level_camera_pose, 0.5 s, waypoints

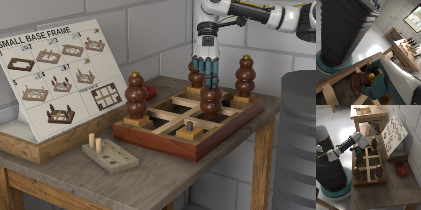R 157 406 1330, 0 100 0, -11 0 -99, 36, tips 16 21 124, 24 72 125, 6 72 125, -10 43 56, -22 41 51. Base. Camera 566, 0 34 94, 100 1 0
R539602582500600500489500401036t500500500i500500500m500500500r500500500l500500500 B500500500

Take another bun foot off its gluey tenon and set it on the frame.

R541612586500600500493500400022t501513497i499493499m499494498l501499500
